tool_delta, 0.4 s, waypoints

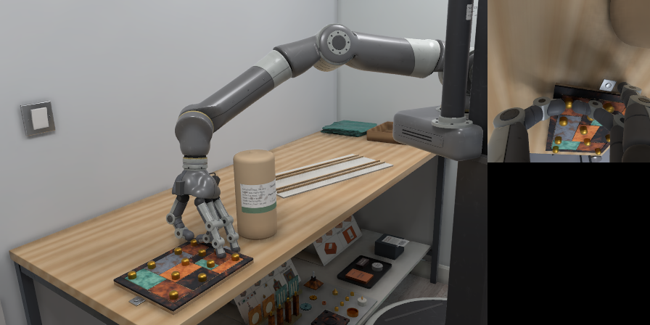R -145 489 1016, -6 98 -20, 86 -5 -51, 10, tips 0 -18 156, 30 96 176, 0 16 159, -30 97 176. Base. Camera 510, -2 28 96, 100 5 0

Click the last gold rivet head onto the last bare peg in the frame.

R500501496500500500508t500496500i500504498m500504500r500505497 B500500500
